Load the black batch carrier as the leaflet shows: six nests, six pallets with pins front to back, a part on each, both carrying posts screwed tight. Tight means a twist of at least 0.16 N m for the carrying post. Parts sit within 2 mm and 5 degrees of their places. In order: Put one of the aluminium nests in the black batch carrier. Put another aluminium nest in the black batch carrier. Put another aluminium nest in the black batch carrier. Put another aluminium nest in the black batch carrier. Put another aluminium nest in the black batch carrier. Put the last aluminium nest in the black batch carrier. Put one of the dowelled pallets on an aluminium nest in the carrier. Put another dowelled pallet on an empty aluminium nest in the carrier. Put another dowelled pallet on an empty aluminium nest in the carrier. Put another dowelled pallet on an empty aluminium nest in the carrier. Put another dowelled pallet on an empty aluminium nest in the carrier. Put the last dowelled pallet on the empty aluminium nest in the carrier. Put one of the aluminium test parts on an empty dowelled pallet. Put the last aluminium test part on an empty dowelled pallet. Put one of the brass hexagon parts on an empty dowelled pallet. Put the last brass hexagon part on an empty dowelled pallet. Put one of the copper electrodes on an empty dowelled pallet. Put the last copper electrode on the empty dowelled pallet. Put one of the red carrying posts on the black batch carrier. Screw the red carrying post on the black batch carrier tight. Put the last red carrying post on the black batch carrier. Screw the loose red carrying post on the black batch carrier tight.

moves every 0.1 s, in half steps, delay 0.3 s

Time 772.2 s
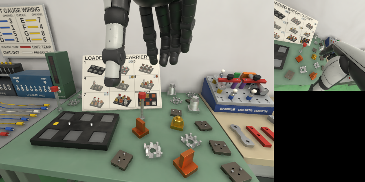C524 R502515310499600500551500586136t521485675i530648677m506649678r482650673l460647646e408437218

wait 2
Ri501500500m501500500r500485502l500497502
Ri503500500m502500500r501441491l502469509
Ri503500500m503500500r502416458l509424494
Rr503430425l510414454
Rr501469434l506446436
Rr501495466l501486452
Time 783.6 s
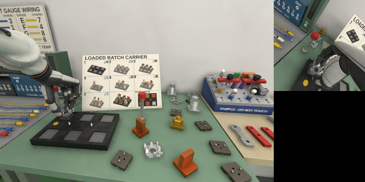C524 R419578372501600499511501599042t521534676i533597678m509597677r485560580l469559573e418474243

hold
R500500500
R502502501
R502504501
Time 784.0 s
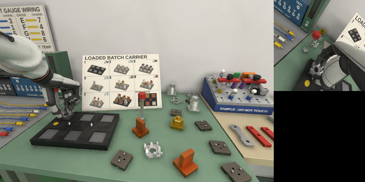C524 R419579372500600500511500599042t521534676i534597678m509598677r486561579l469559573e418474243

R501504498
R501508498
R501510498
R501508498
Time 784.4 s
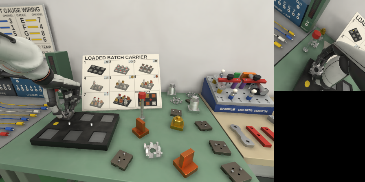C524 R420580373500600500511500599042t522534676i534597678m509598677r486561579l469559572e418474244

R500504496500502500500
R499504497
hold
Rt502513497i500494498m499494498
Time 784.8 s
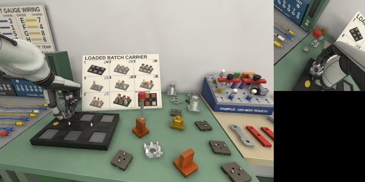C524 R420581373500600500512500599042t521534676i534596678m509598678r486561579l469559572e418474245

R499500497t501504499i500498499m500498499
R499498497t500499500i500501500m500501500
R499496497t500499500i500501500m500501500
Rt500498500i500502500m500502500
R501496498t500498500i500502500m500502500
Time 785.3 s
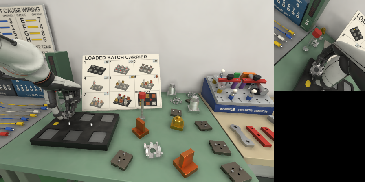C524 R420581373500600500512500599043t521533676i534597678m509598677r486561579l469559572e418474245

R501496498t501495500i500507500m500506500r500499502l500499502
Rt501491500i500513500m500511500l500500504
Rt500493500i500510500m500509500r500497508l501497507
Rt500496500i500505500r500498506l501499504
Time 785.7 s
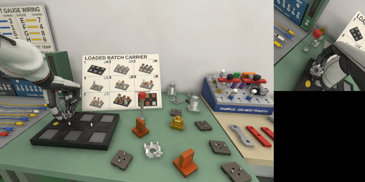C524 R420581373500600500512500599050t521530676i533601678m509602678r486561580l469559573e418474245

Rl501498507
R502498497i500499500r500500503l501498504
Rr500500503l501498504
Rr500500503l501500502
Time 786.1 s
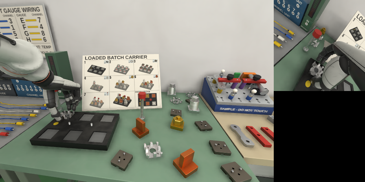C524 R420581373500600500512500599066t521523676i534611678m509611678r486558587l469557579e418474245

Rr500500503
Rr500500503l500500501
hold
R503490499r500499502
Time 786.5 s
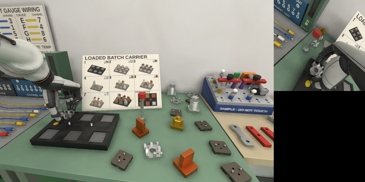C524 R420581372500600500512500599066t521523676i533610678m509611678r486558590l470555584e418474244

R504478497
R512470486500504500500r500500501
R527470465500514500500
R547476444500524500500
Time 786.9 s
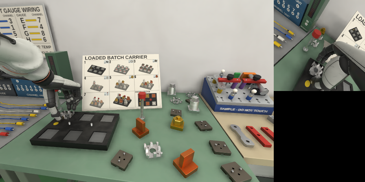C524 R420579372500600500512500599066t521523676i533610678m509611678r486557594l469555585e418474244

R565488429500532500500
R578496422500536500500
R588498421498538499500
R589500426497540498500
